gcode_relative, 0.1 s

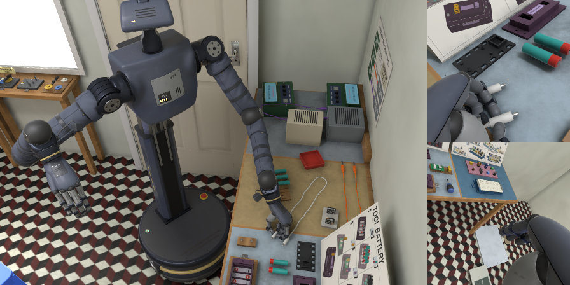R 378 -474 426, 0 0 -100, 100 0 0, 96, tips 15 -12 123, 21 106 124, 4 106 125, -13 107 122, -28 104 102. L 637 86 -5, 8 -42 -91, -95 -29 5, 0, tips 17 -35 105, 19 -57 106, 6 -44 71, -10 -41 63, -21 -39 57. Base. Camera 1248 -531 1311, -62 39 -68, 59 81 -7

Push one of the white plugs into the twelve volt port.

T2 G91 G1 X0.8 Y0.3 Z7.2 A0.0 B0.0 C0.0 S0.0
T2 M100 (middle) 0.0 0.0 -0.9
T2 M100 (ring) 0.0 0.1 -1.0
